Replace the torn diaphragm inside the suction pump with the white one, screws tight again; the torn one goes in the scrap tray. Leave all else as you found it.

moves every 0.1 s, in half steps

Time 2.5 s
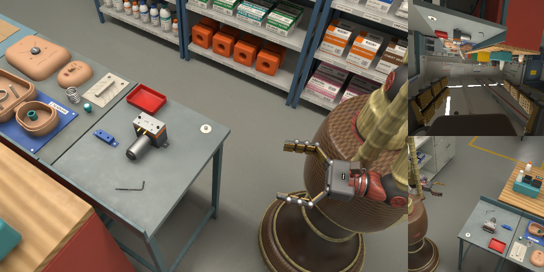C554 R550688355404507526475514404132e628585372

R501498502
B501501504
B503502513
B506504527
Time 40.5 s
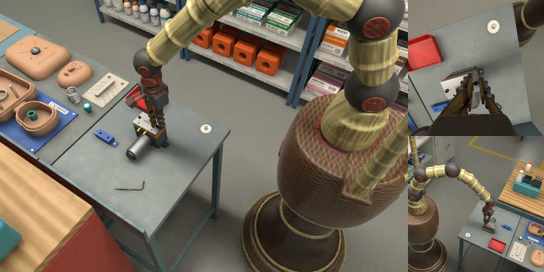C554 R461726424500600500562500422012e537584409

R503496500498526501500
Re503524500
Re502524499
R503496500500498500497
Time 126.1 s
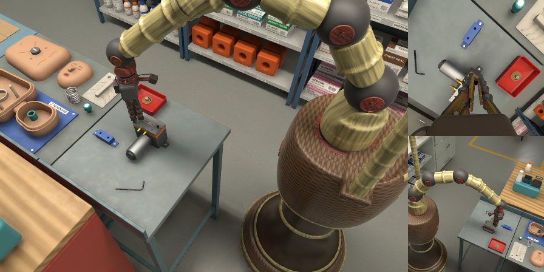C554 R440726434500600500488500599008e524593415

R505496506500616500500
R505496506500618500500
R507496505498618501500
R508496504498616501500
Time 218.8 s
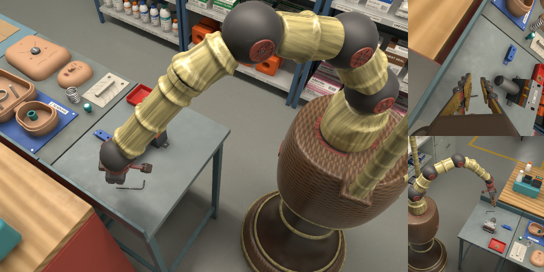C554 R432726374472590533506468594028e526591373

R542418507517496527540
R546420507517498527540
R546422507515498529540
R543424506515496529540
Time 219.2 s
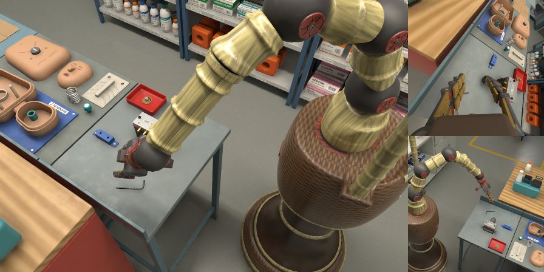C554 R441709375453578541511459590063e543579372

R539430507516496526540
R533442507513498520540
R524458504510500515540
R515476503505500509540
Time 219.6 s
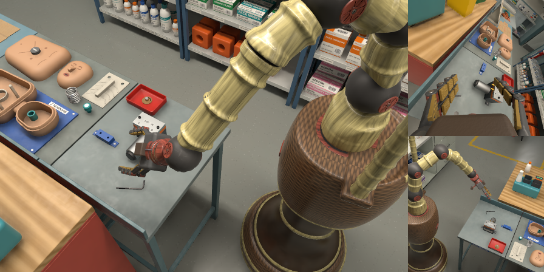C554 R448697377440565547516453587098e555574372

R507488502503500503534
hold
hold
hold
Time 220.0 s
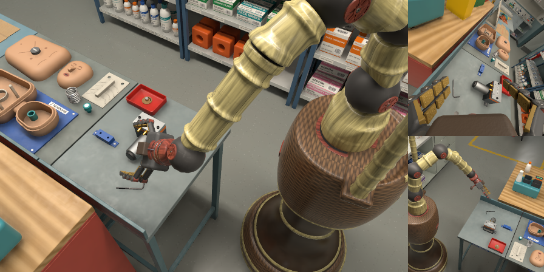C554 R448696377439564547517452586132e556573372

hold
hold
hold
hold
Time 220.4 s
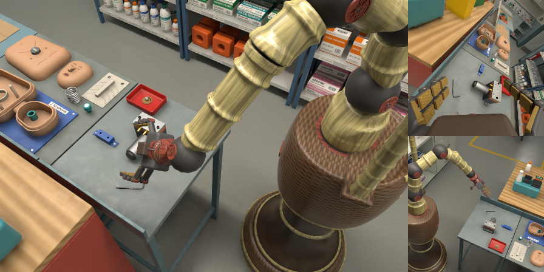C554 R449696377439564547517452586132e556573372

R503496500
hold
hold
hold
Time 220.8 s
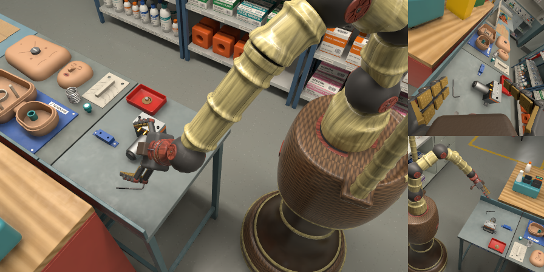C554 R448696377440564547517452586132e556573372

done
